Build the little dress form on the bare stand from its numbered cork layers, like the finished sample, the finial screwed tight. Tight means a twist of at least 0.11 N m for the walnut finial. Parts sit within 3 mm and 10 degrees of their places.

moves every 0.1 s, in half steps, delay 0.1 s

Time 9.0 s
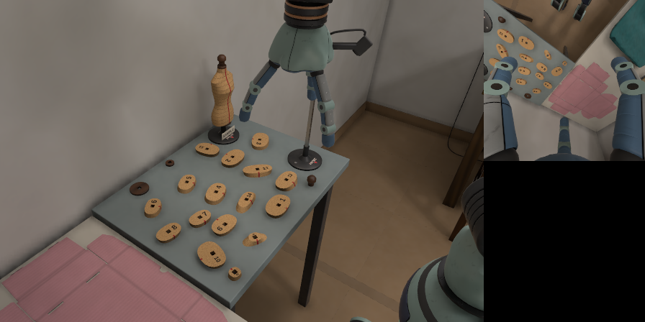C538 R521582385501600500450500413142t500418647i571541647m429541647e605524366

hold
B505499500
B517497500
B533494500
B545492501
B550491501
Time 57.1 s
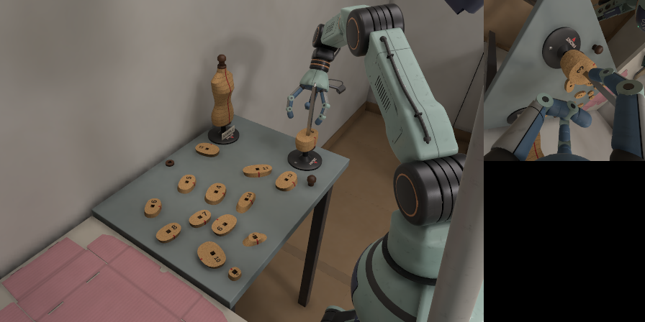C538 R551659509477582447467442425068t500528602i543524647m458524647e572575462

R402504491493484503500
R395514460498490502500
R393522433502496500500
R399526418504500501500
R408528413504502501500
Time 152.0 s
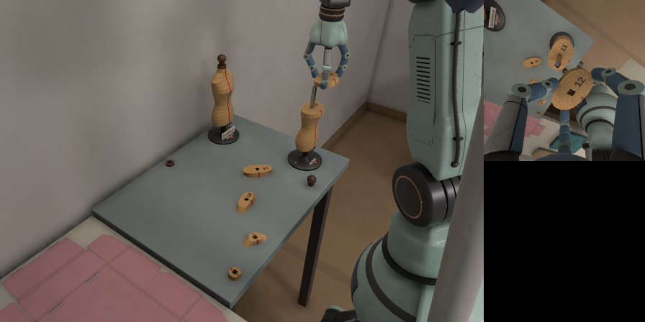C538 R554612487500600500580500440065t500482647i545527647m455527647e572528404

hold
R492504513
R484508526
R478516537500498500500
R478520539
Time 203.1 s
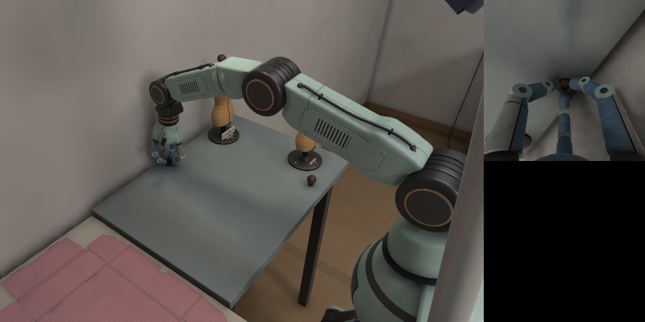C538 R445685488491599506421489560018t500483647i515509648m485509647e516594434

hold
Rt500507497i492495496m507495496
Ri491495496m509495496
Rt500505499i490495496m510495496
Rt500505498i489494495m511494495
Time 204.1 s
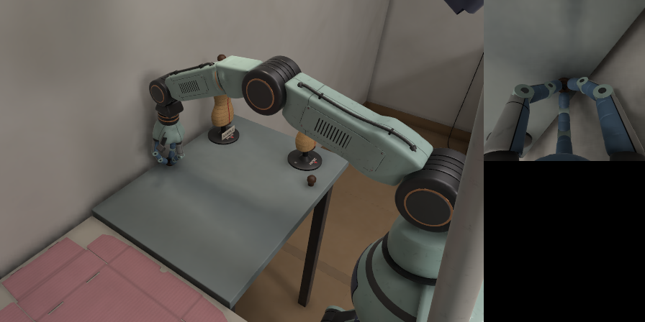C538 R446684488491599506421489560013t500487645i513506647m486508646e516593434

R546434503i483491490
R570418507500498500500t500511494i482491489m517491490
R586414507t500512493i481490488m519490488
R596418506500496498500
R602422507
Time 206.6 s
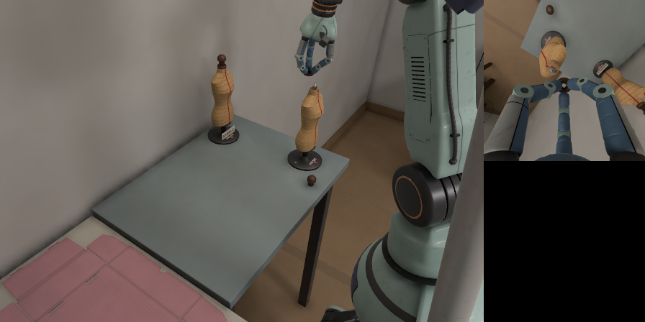C538 R547611495491599505415489552013t500487645i513506647m486508646e571530409

R524512487
R522518487
R516526488
R509528495
R502526498
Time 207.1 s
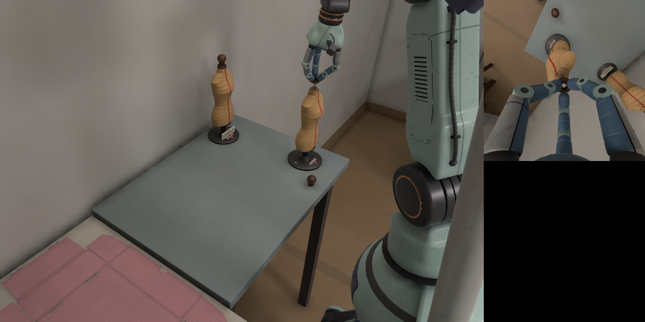C538 R552616493491599505415489552013t500487645i513506647m486508646e572529407

R500524500
R500520500
R500512500
hold
hold
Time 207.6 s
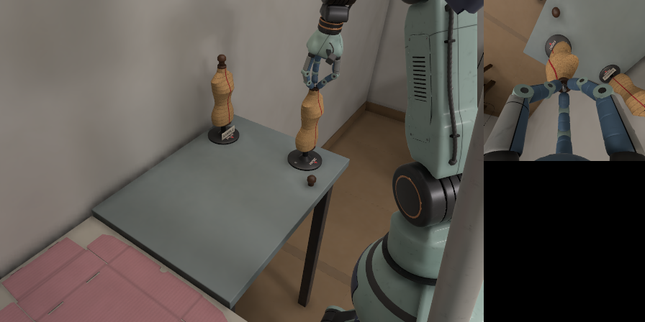C538 R552621493491599505415490552013t500487645i513506647m486507646e572530408

hold
Rt500511495i483492490m517491490
Rt500502498i492497495m507496495
Rt500492500i504504499m497503499
Rt500488501i508506500m493505500
Rt500488502i510507501m491506501
Rt500494501i507504501m494504501
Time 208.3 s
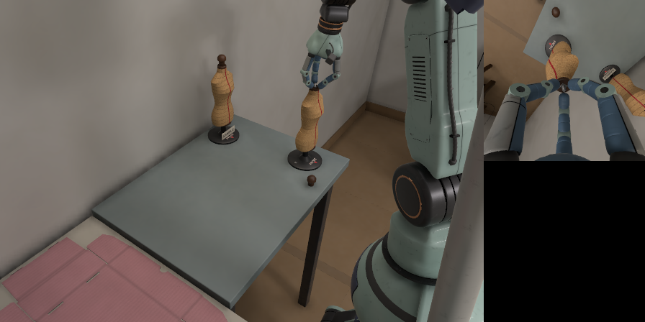C538 R552621493491599505415489552020t500481645i515508645m484509645e572530408

hold
hold
Ri499500500
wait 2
R489490492500492498500t500499500i501501500m499501500
R473482480498482498500
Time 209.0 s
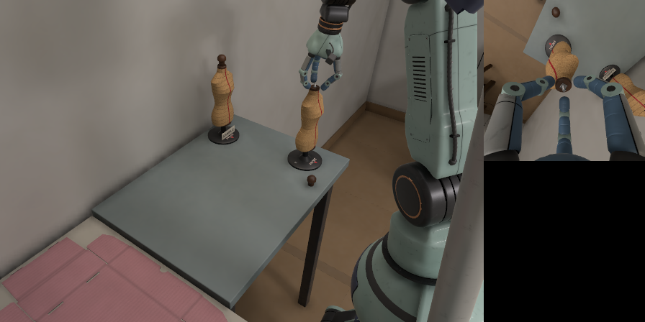C538 R552621492491599505415490552034t500475646i521512646m478513646e572530408

R453492452498466498500
R440514428499452496500
R454552414499448496500i501500500
R478586416499450496500
R505606430499456496500
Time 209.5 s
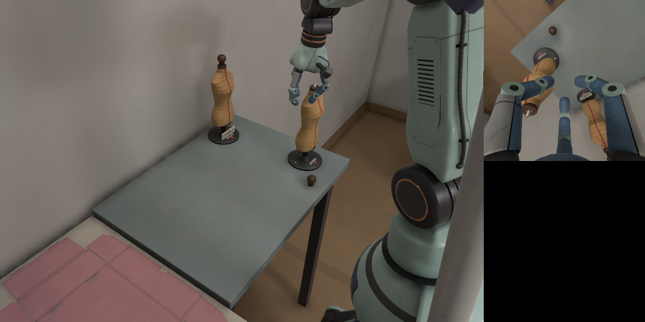C538 R540627475494600502402493516036t500474646i523513646m478514646e571528400

R523616445499460494500
R534622461499464494500
R539624471499464494500
R537618483501466496500
R535610493501470496500
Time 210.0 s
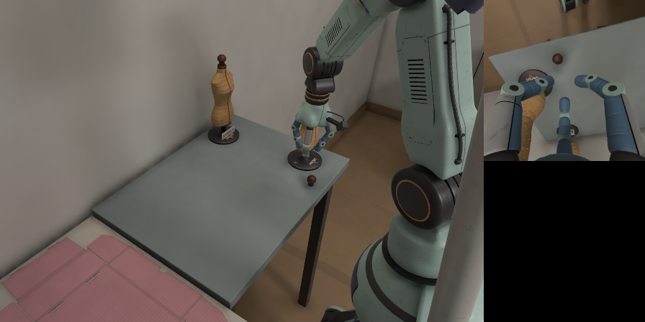C538 R548660463499600499402499479036t500474646i523513646m477514646e568530407

R526580504500478498500
R515550506502486498500
R508522503502494498500
hold
hold
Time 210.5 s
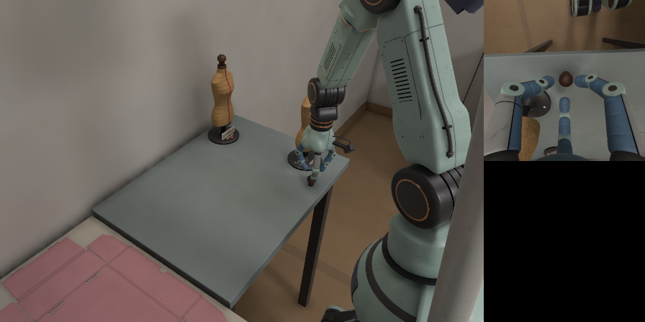C538 R553675463501600500407500464036t500474646i523513646m477514646e563537421

hold
R496516499
R494530499502500502500
R496534499
R500530500
R500518498
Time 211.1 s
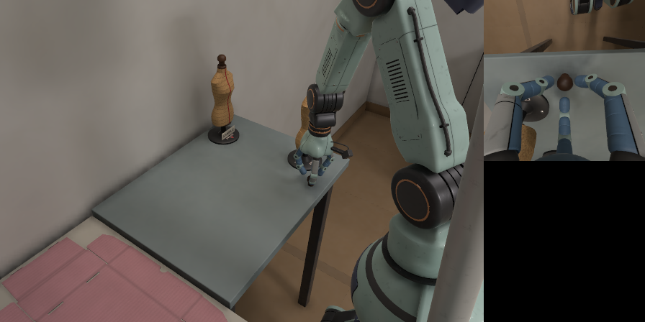C538 R552680463500600500406500465036t500474646i523513646m477514646e561540424

hold
hold
R500500500
Rt500504500i496498500m503497500
hold
Rt500504500i496498500m503498500
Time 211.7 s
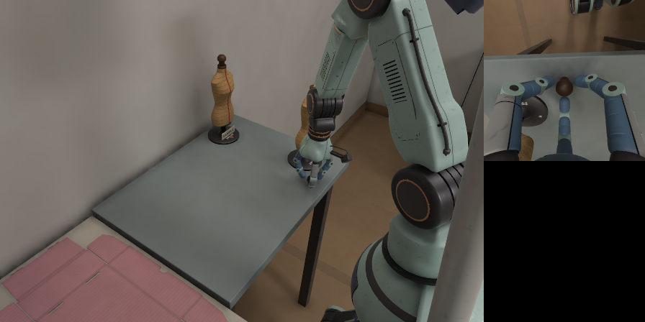C538 R552683463500600500406500465035t500475646i523513646m478513646e561541426

Rt500504500i496498500m504498500
Rt500504500i496498500m504498500
Rt500504500i496498500
Rt500505500i496497500m504498500
Rt500503499i495497498m504498498
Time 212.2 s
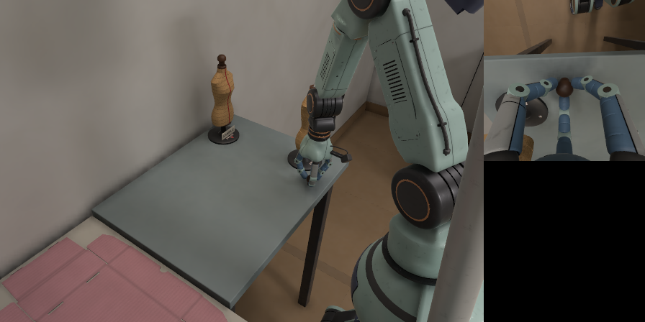C538 R552683463500600500406500465024t500480647i517510647m482510647e561541426

Rt500508496i488493494m511493494
R500502500t500514492i482489488m518490489
Ri481489488m518490489
Rt500514493i482490489m517490490
hold
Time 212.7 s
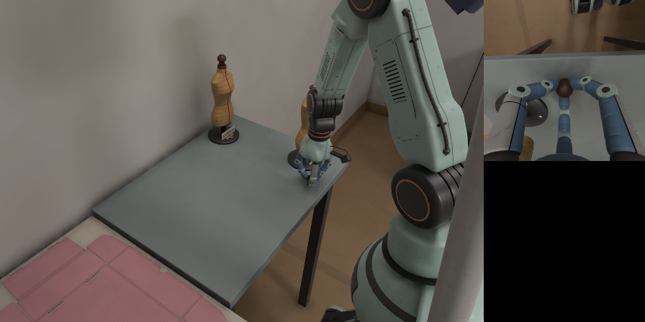C538 R552683463500600500406500465020t500482646i516509646m484509646e561541426

hold
R500490500i483490490
R500474500500496500500
R500448498500484498500
R500424498501472496500
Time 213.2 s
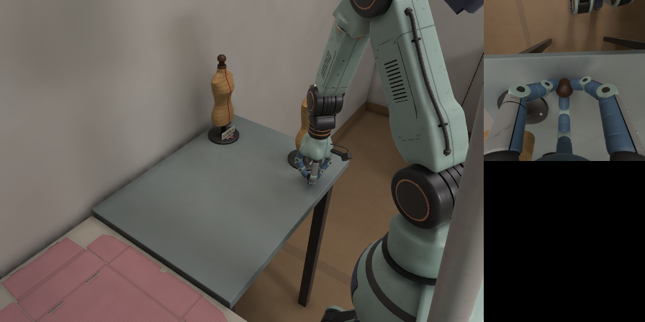C538 R552680463500600500407500464020t500482646i516509646m484509646e561540424

R500398500501464496500
R501382504501458496500
R506378513500456498500
R507378523500456498500
R507378533500454500500
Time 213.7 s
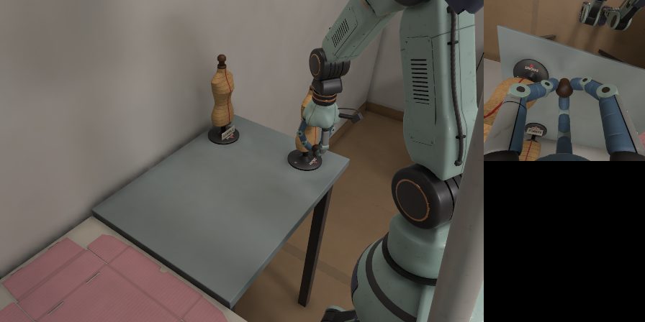C538 R553652464502600502425503434020t500482646i516509646m484509646e570529403

R506382539498454500500
R503386549498452500500
R497394560498450500500
R493408572496452499500
R490428577496454499500
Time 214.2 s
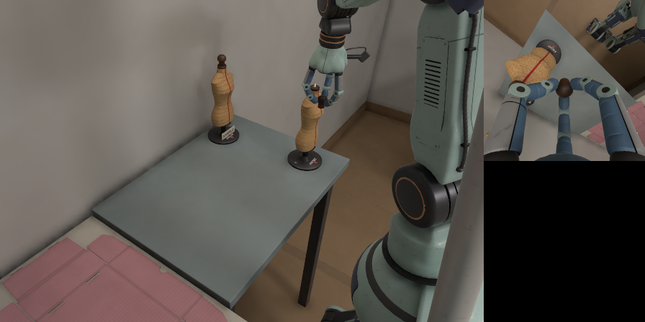C538 R554621476500600502460502408020t500482646i516509646m484509646e574526396

R490460563498466500500
R493480544500480502500
R498494524500490502500
R501500508
hold
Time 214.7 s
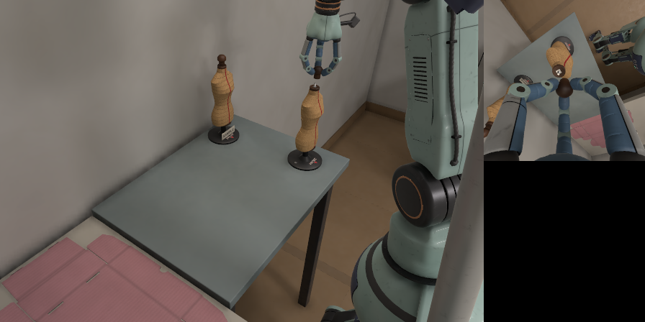C538 R552610490500600500486500401020t500482646i516509646m484509646e572529407

R498500500
R498502502
R499510508i483489490m517491491
R500518512500500498500
R500520512
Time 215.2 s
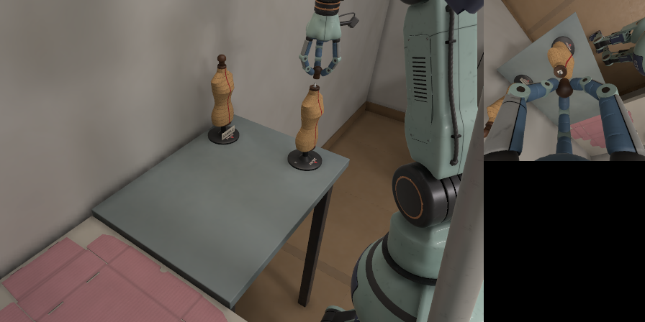C538 R552611491499600500486500401020t500482646i516509646m484509646e571530408

R500518510
R501516506
R502514502
R500512500
R500508500
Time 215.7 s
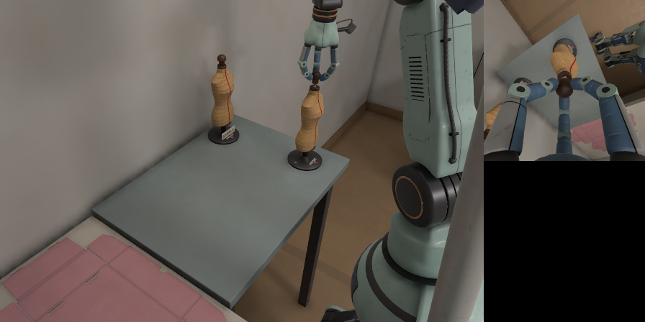C538 R552615493500600500486500401020t500482646i516509646m484509646e571531411

R500504500
hold
hold
R500502500502542500500
R500502500502586500500
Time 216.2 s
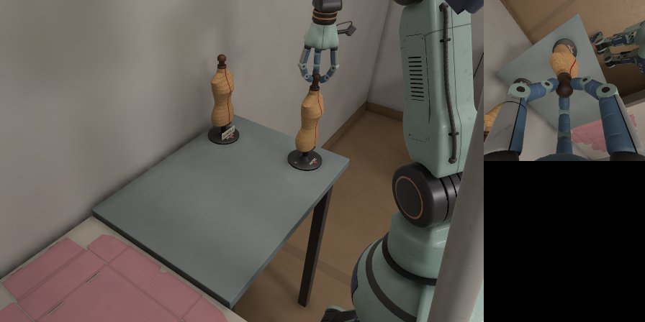C538 R552616493500600500482500402020t500482646i516509646m484509646e571531411

R500502500500600502500
R500502500500600502500
R500502500500602500500
R498502500500600500500
R498500500500600502500
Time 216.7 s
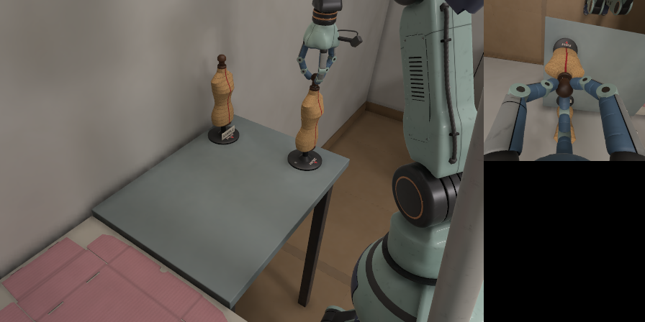C538 R552617493501600501410501456020t500482646i516509646m484509646e571531410

R500500498500600502500
R500502498500600502500
R498502500500602502500
R498500500500602502500
R498500500500600500500
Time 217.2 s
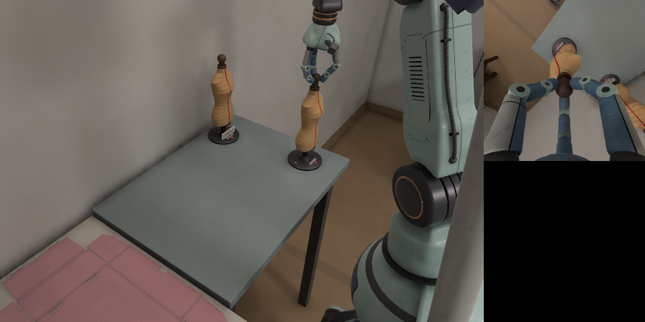C538 R552617493500600500413500549020t500482646i516509646m484509646e571531410

R498502500500600500500
R498502500500600502500
R498500500502600502500
R498500500502600500500
R498502500500600502500
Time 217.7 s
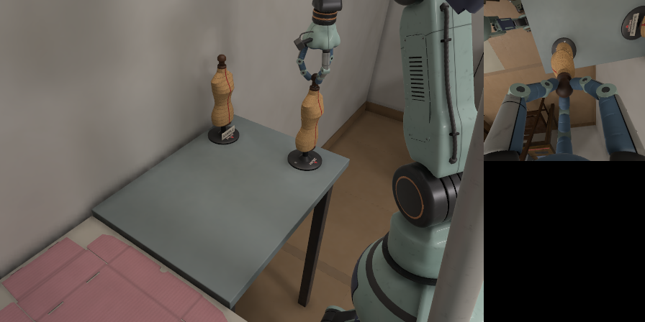C538 R552617493501600501488499599020t500482646i516509646m484509646e571531410

R498502500500600502500
R498500500500600502500
R498500500500600502500i482490490m516490491
R498500500502600500500
R498500502502600500500
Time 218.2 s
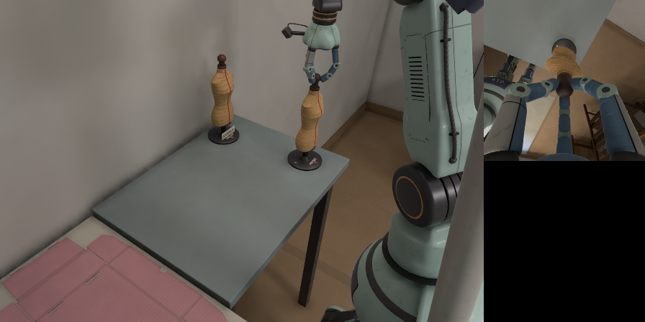C538 R552617493500600500575500566020t500482646i516509646m484509646e571531411

R498500502500600502500
R500500500500600502500
R500500500500598500500
R498500500502600500500
R500500500502602500500
